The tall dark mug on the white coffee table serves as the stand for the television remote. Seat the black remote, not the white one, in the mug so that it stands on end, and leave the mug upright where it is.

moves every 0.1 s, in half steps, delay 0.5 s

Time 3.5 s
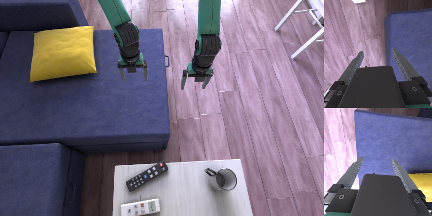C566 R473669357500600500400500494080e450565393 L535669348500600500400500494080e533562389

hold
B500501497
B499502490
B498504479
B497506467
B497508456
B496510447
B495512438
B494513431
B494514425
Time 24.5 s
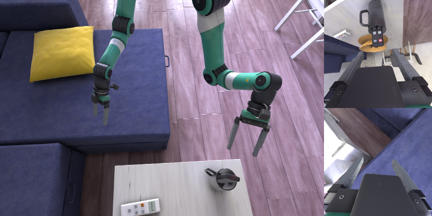C566 R427714327481579442430530564080e457654419 L573662279480562424596499474080e560663363

hold
hold
hold
hold
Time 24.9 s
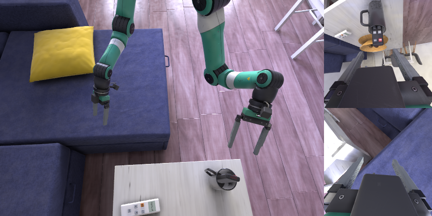C566 R427714327481579442430530564080e457654419 L573661280479562424596500474080e560663363

hold
hold
hold
hold
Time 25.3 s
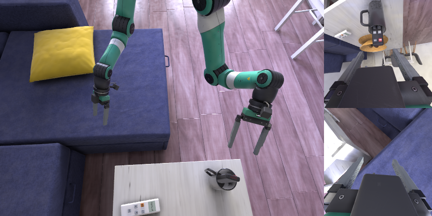C566 R427714327481579442430530564080e457654419 L573661280479562424596500473080e560663362

hold
hold
hold
hold
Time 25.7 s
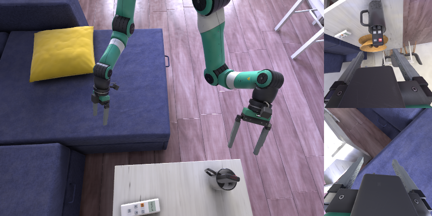C566 R427714327481579442430530564080e457654419 L573661280479562424596500473080e560663362

done
